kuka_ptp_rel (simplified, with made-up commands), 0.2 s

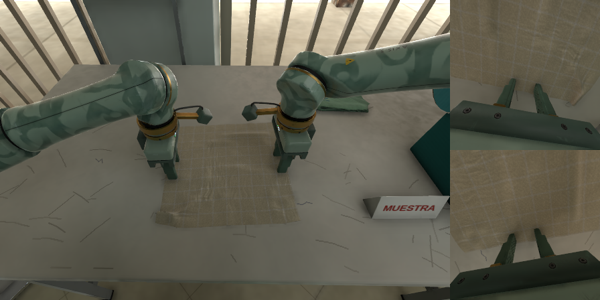R joints 122 29 -118 103 -103 80 -46, 519 -131 15, 0 0 -100, 100 4 0, 39. L joints 87 32 -73 108 120 -125 28, 500 120 16, 0 0 -100, -100 -5 0, 38. Torso joints 188. Base. Head 0 50. Camera 214 0 415, 64 0 -77, 0 -100 0

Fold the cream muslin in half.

R: PTP_REL {A1 -0.35, A2 0.00, A3 -0.12, A4 0.10, A5 -0.30, A6 -0.33, A7 0.35}
L: PTP_REL {A1 -0.41, A2 0.05, A3 -0.11, A4 0.07, A5 -0.59, A6 0.31, A7 0.29}
